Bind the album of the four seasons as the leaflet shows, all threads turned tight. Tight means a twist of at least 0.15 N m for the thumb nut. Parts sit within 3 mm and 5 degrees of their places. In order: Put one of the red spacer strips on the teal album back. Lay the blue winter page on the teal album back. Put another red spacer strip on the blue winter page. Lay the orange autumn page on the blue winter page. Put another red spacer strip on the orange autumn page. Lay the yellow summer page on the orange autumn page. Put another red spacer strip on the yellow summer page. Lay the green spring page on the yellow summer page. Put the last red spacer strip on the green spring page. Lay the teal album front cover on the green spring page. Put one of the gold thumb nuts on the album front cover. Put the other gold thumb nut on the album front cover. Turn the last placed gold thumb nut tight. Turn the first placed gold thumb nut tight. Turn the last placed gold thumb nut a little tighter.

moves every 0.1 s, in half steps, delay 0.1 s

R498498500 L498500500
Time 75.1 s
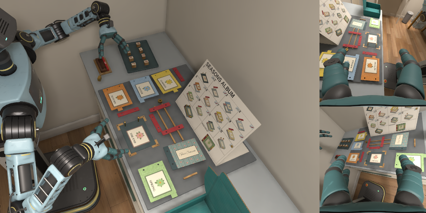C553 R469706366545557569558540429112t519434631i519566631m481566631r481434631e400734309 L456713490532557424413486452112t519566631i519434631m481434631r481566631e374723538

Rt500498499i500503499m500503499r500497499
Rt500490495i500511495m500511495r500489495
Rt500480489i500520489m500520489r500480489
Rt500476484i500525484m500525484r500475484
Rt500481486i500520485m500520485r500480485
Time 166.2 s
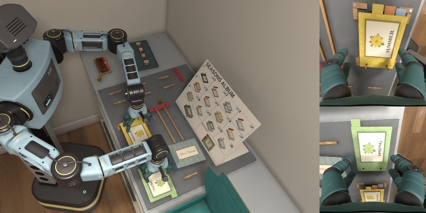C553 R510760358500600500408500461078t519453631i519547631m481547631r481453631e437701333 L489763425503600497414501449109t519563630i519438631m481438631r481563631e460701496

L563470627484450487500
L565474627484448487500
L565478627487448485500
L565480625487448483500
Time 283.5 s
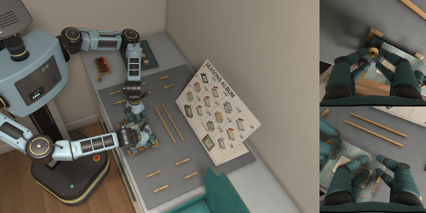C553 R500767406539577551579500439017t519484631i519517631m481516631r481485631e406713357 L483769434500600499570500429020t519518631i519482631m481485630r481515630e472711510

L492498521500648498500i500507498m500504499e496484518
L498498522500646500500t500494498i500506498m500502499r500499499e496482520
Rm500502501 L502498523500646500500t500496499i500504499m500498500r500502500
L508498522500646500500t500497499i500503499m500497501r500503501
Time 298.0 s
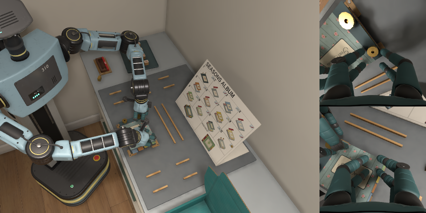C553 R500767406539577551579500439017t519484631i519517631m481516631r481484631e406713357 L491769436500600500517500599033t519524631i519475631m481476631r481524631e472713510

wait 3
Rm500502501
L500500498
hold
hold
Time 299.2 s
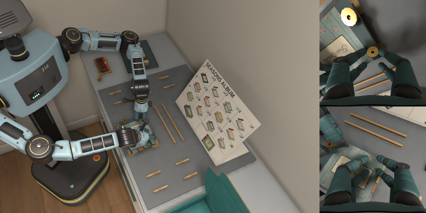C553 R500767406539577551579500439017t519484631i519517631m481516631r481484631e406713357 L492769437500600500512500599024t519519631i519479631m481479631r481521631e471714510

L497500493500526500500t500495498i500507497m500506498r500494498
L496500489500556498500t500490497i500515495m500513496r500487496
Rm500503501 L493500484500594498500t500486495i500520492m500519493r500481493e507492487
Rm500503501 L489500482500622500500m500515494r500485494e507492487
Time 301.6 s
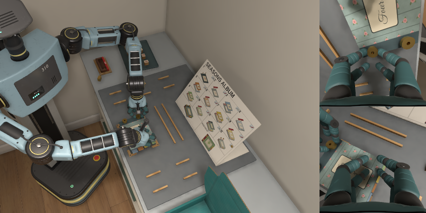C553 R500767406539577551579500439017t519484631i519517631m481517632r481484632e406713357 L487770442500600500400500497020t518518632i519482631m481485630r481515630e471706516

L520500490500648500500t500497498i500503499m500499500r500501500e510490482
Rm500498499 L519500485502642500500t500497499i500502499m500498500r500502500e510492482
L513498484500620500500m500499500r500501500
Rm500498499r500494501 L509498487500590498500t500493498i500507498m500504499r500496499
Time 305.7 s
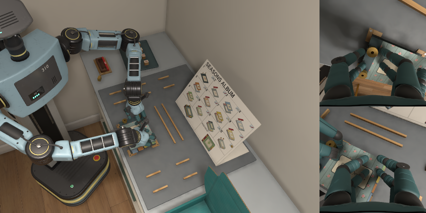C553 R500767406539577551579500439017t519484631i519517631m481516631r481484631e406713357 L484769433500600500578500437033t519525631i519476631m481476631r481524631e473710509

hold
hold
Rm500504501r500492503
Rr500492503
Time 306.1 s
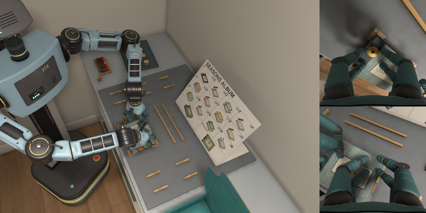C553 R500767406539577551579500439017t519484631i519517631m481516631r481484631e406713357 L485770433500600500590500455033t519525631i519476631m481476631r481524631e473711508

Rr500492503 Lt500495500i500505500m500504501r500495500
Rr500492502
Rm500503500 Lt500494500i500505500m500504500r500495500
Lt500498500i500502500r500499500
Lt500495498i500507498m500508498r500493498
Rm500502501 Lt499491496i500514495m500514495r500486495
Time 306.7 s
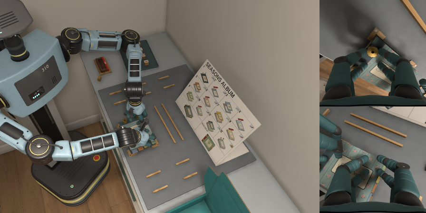C553 R500767406539577551579500439017t519484631i519517631m481517631r481484631e406713357 L485770433500600500589500455023t519519631i519480631m481480631r481519631e473711508

Lt499487495i500520492m500520492r500480492
Rm500501501 Lr500485494
L498498500500504500500t500488496m500509496
Rm500501501 L496498501500524500500t500490497i500516494m500504499r500496499
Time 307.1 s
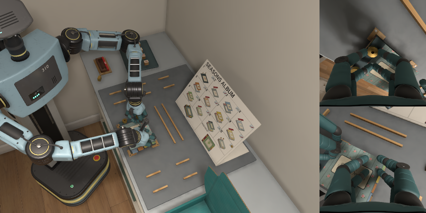C553 R500767406539577551579500439017t519484631i519517631m481517631r481484631e406713357 L485770433500600500589500455018t518517630i519483630m481494626r481506626e473711508

L491498502500552500500t500491498i500514495m500502500r500498500
Rm500501501 L488498508500586498500t500492498i500513496m500500501r500500501
Rm500500501 L487498514500612498500t500494499i500510497m500498501r500502501
L488498518500628500500t500496499i500508498m500496502r500504502
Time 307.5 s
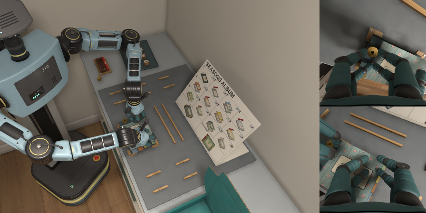C553 R500767406539577551579500439017t519484631i519517631m481517631r481483631e406713357 L483770434500600500569500428019t518517631i519482631m481493628r481507628e473710509

L492500519500634500500t500497499i500506498m500495502r500505502
L496500520500636500500t500498499i499505499m500494502r500506502
Rr500494502 L500500520500636500500i499504499m500495501r500505501
L504500521500634500500t500499500i499503499m500496501r500504501e495486515
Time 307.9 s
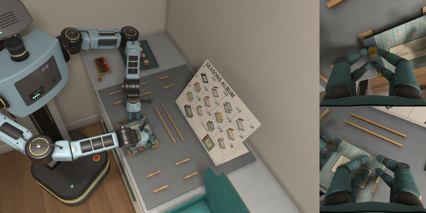C553 R500767406540577551579500439017t519484631i519517631m481516631r481483631e406713357 L482770437500600500496500400020t518518631i519481631m481488630r481512630e472709512

L509500518500634498500i499503499m500497501r500503501e498482512
L513498517500634498500t500498499i499504498m500499500r500501500e498484510
L516498513500636500500t500497499i499505499m500501500r500499500
Rm500501500 L516498511502636500500i499505499
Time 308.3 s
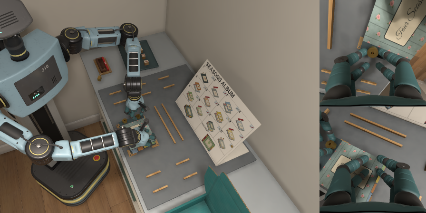C553 R500767406540577551579500439017t519484631i519517631m481516631r481483631e406713357 L484770440501600499425500434021t519519631i519481631m481485630r481515630e471706515

Rr500495503 L519500508502634500500t500495499i499508498m500504499r500496499
L520500502500634498500t500494498i499508497m500504498r500496498
Rm500500499 L521500498500634500500t500495499i499507498m500503499r500497499
Rm500499500r500495502 L520500494500636500500t500496499i499505498m500499500r500501500
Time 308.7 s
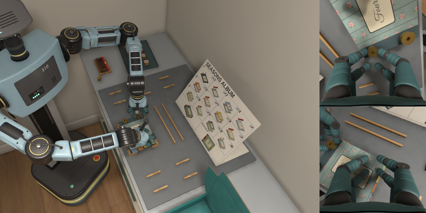C553 R500767406539577551579500439017t519484631i519517631m481517631r481484632e406713357 L487769442500600500400500510019t519518631i519483631m481488629r481512629e471706516

Rr500494502 L518500489500632500500t500497499i499504499m500497501r500503501
L514500489500610500500t500498499i499503499m500496501r500504501
L510500490500582498500i499502499
L505500495500548498500t499497499i499504499m500499500r500501500
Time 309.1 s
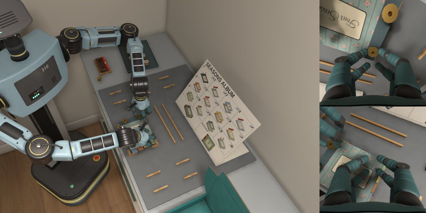C553 R500767406539577551579500439017t519484631i519517631m481516631r481484632e406713357 L490769440500600500433500574021t519519631i519482631m481486630r481514630e472706514

L502500498t499493498i499508497m500504499r500496499
L500500500500506500500t499490497i499513496m500509497r500491497
Lt500488496i499516494m500511496r500489496
Rr500494502 Lt500489497i499515495m500508497r500492497
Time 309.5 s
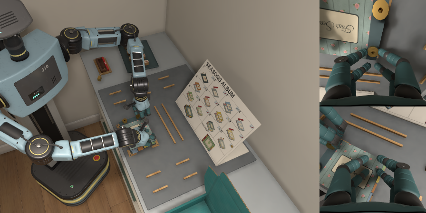C553 R500767406539577551579500439017t519484631i519517631m481516631r481484632e406713357 L491769440500600500445500583020t519518631i519482631m481492628r481508628e472706513

Rr500494501 Lt500493498i499510497m500502499r500498499
Lt500498499i500503499m500498500r500502500
Lt500501500i500499500m500496501r500504501
Lt500503500i500497500m500495501r500506501
Lt500505500i500495500m500493501r500507501
Lt500506500i500493500m500489502r500511502
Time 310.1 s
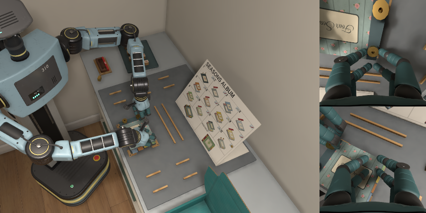C553 R500767406539577551579500439017t519484631i519517631m481516631r481483631e406713357 L491769440500600500445500583023t519520631i519481631m481490628r481510628e472706513

Lt500504500i500496500m500489502r500511502
Lt500501500m500491502r500509502
L498500500500496500500m500494502r500506502
L498500502500476500500
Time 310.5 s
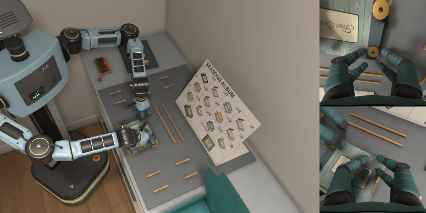C553 R500767406539577551579500439017t519484631i519517631m481516631r481483631e406713357 L491770440500600500445500583034t519525631i519475631m481479630r481521630e472706513

Rr500496502 L493500505500450500500m500498501
Rm500501501 L488498508500416500500r500501500e496496509
L484498509500390500500m500499500r500501500e496494511
L480498508500376500500
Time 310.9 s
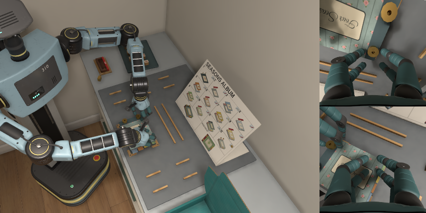C553 R500767406539577551579500439017t519484631i519517631m481516631r481483631e406713357 L490770441500600500425500566033t519525631i519475631m481476631r481524631e472706514

L478500506500370500500
L477500502500370500500
Rm500502500 L478500496500368500500
L479500492500368500500
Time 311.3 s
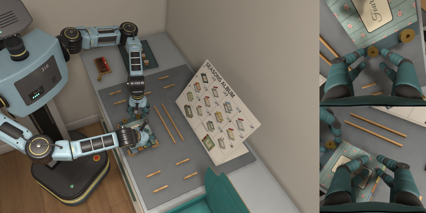C553 R500767406539577551579500439017t519484631i519517631m481516631r481484631e406713357 L487769442500600500400500496033t519525631i519475631m481476631r481524631e471706516

Rr500496502 L482500488500368500500
L483500484500370500500
Rm500501501 L485500483498370500500e505506487
L490500480498368500500e507502483
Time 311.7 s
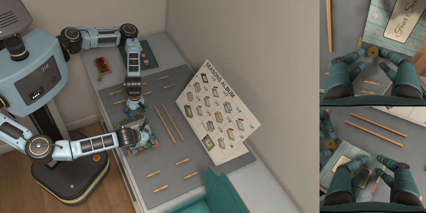C553 R500767406539577551579500439017t519484631i519517631m481516631r481484631e406713357 L483770440500600500440500420033t519525631i519475631m481476631r481524631e471708514

L494500478500368500500
L498498477500368500500
L502498478500368500500
L506500481500368500500
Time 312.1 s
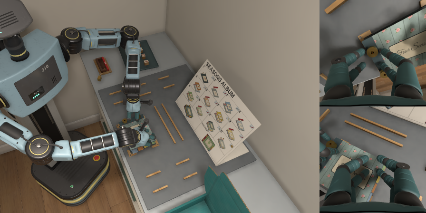C553 R500767406539577551579500439017t519484631i519517631m481516631r481484631e406713357 L482769437500600500506500400033t519525631i519475631m481476631r481524631e472708512

L510500482500372500500
L509500485500394500500
L508500491500420500500
L505500495498454500500
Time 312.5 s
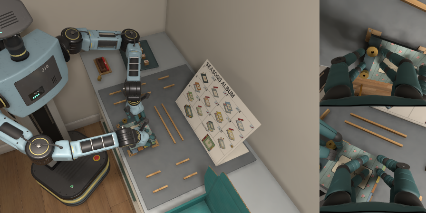C553 R500767406539577551579500439017t519484631i519517631m481516631r481484631e406713357 L484769433500600501573500432033t519525631i519475631m481476631r481524631e473710509

hold
L500500500500494500500
hold
hold
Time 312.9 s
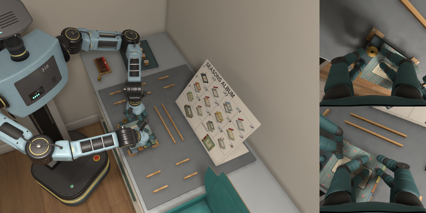C553 R500767406539577551579500439017t519484631i519517631m481516631r481484631e406713357 L484769433500600500585500448033t519525631i519475631m481476631r481524631e473711508

Lt500495500i500505500m500505500r500495500
L498502500
Lt500495500i500505500m500505500r500495500
Lt500495500i500505500m500505500r500495500
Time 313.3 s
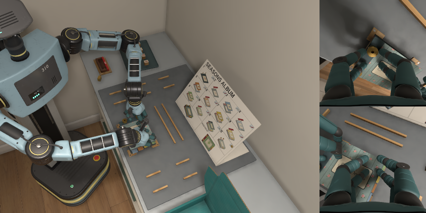C553 R500767406539577551579500439017t519484631i519517631m481516631r481484631e406713357 L484770433500600500585500448025t519521631i519479631m481479631r481521631e473711508

Lt500495500i500505500m500505500r500495500
L500500500500504500500t500492497i500512496m500512496r500488496
L498500502500520500500t500483492i500525488m500525488r500475488
L493500503500540500500t500478489i500533482m500530483r500471483
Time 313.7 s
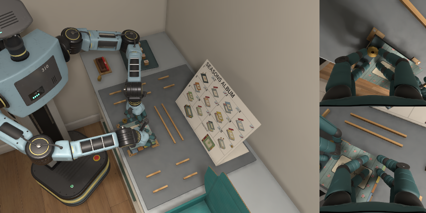C553 R500767406539577551579500439017t519484631i519517631m481516631r481484631e406713357 L484770433500600500585500447019t519517631i519482631m481487630r481513630e473711508

L493500505500554500500t499482492i500529485m500519489r500482489
L493500507500556500500i500528487m500514493r500486493
L495498505500540500500t499484494i500526488m500513494r500488494
Lt500485494i500525489m500511494r500489495
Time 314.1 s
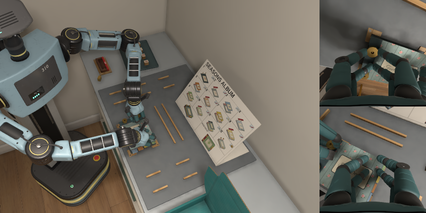C553 R500767406539577551579500439017t519484631i519517631m481516631r481484631e406713357 L483770434500600500565500424017t519516630i519483631m481495627r481506626e473711509

Lt500486495i500523490m500510495r500489495
L498500500i500522491m500509496r500491496
Lt500487495i500521491m500508496
L498500500500504500500t500488496i500519492m500507497r500493497
L497500504500522500500m500506497r500494497
L495500505500540500500t499489496i500518493
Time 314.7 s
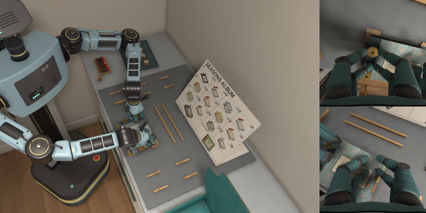C553 R500767406539577551579500439017t519484631i519517631m481516631r481484631e406713357 L483770434500600500561500421017t519516630i519483631m481494627r481506627e473711510

L495500507500554500500m500505497r500495497
L494500509500556500500i500517494m500505498r500495498
L497500505500542500500t500489497
hold
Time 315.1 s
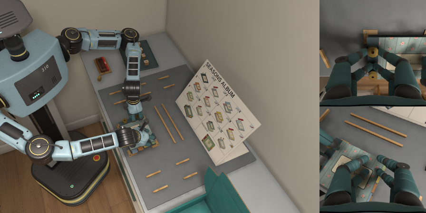C553 R500767406539577551579500439017t519484631i519517631m481516631r481484631e406713357 L482770435500600500537500407018t519517631i519483631m481494627r481506627e472710511

Rr500496501 Lm500505498r500495498
Lt499490496i500516494m500503498r500496498
Lt499492497i500513495m500501499r500499499
L498500500500504500500t499494498i500511496m500499500r500501500
L497500504500520500500
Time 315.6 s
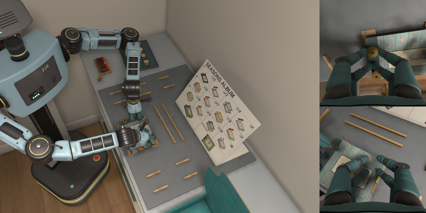C553 R500767406539577551579500439017t519484631i519517631m481516631r481484631e406713357 L482770436500600500528500404018t519517631i519482631m481493628r481507627e472710511

L498500508500540500500t500493498i500512496m500501500r500499500e499492506
L498500510500554500500t500491497i500514495m500503499r500497499e498490508
L498500510500556500500i500515495r500496499e498490508
L498500508500540500500i500514495r500497499
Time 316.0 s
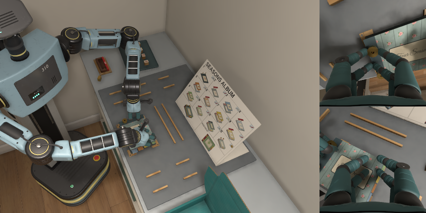C553 R500767406539577551579500439017t519484631i519517631m481516631r481483631e406713357 L482770437500600500506500400018t519517631i519483631m481493628r481507628e472709512

Rm500502501 L499500504r500498499
hold
L500500500500502500500t499492497i500512495m500501499r500499499
Li500512496r500499500
Rr500497502 Lm500501500
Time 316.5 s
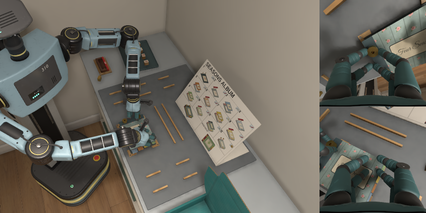C553 R500767406539577551579500439017t519484631i519517631m481516631r481483631e406713357 L482770438500600500493500400018t519517631i519483631m481493628r481507628e472708513

L498500500500504500500t499491497i500514495m500503499r500497499
Rm500503501 L499500504500520500500t499489497i500515494m500505498r500495498
L501500506500540500500
L502500509500554500500t499490497m500504498r500496498
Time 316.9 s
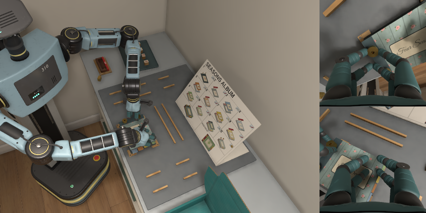C553 R500767406539577551579500439017t519484631i519517631m481516631r481484631e406713357 L482770438500600500486500401018t519517631i519483631m481493628r481506628e472708513

L502500511500558500500i500514495m500503499r500498499
L501500506500542500500t500492497i500512495m500501499r500499499
Li500511496r500500499
Lt499493497m500499500r500501500
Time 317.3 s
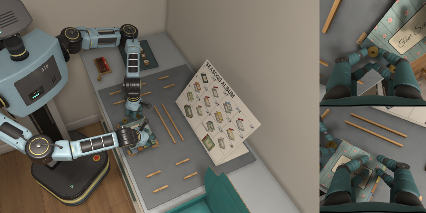C553 R500767406539577551579500439017t519484631i519517631m481516631r481484631e406713357 L482770439500600500458500409018t519517631i519483631m481493628r481507628e471708514

Lt499492498i500512496m500501500r500499500
L500500500t499490497i500515495m500504499r500496499
L500500500500504500500t499487495i500519492m500508496r500492496
L502500502500520500500t499488496i500518493m500507497r500493497
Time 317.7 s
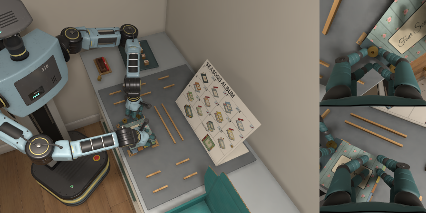C553 R500767406539577551579500439017t519484631i519517631m481516631r481484631e406713357 L482770439500600500457500410018t519517631i519483631m481493628r481507628e471708514

L503500507500540500500t499489496i500516494m500505498r500495498
L505500507500554498500t499490497i500515494m500503499r500497499
L505500507500556498500
L503500505500540500500t499491497i500514495m500503499r500497499
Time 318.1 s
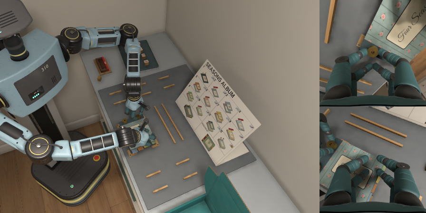C553 R500767406539577551579500439017t519484631i519517631m481516631r481484631e406713357 L483770440500600500438500422018t519517631i519483631m481494628r481507628e471707515

L502500502500522500500m500502499r500498499
Rm500502501r500496501 Li500513495m500501499
Lt499492497i501512495r500499499
hold
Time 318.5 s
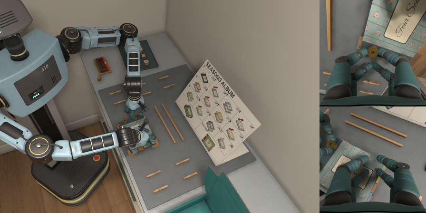C553 R500767406539577551579500439017t519484631i519517631m481516631r481484631e406713357 L483770441500600499428500431019t519517631i519483631m481493628r481507628e471707516

Rr500497501 L500500500502504500500i501513495
L502500502502520500500t499490497i501515495m500504499r500496499
L504500503500540500500t499488496i501518493m500506497r500494497
L505500505500556500500t499487496i501519493m500507497r500493497
Rm500503501 L507500505500558500500t499488496i501518493
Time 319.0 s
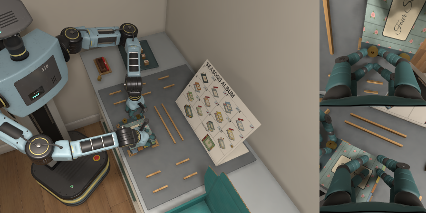C553 R500767406539577551579500439017t519484631i519517631m481516631r481484631e406713357 L484770441500600500419500442018t519517631i519483631m481494627r481506627e471707516

L505500503500542500500m500505498r500495498
Lt499490496i501517493m500504498r500496498
Lt499490497i501516494m500503499
Lt499491497i501515494r500497499
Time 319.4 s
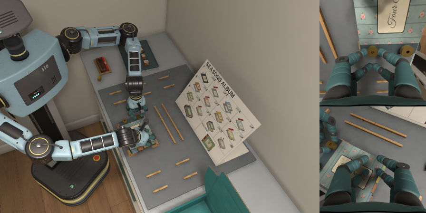C553 R500767406539577551579500439017t519484631i519517631m481516631r481484631e406713357 L485770442500600500408500461018t519517631i519483631m481494627r481506627e471707516

hold
L500500500500504500500i501514495m500502499r500498499
L502500500500522500500
Rr500498502 L506500501500540500500
L508500502502554500500
L508500502500556500500
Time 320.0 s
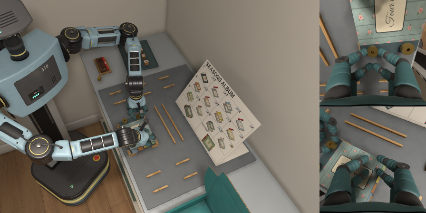C553 R500767406539577551579500439017t519484631i519517631m481516631r481484631e406713357 L485770442500600500404500471019t519517631i519482631m481493628r481507628e470707516

L507500497500542500500
hold
Lt500493497i500513495m500502499r500498499
Rr500496501 Lm500501499r500499499
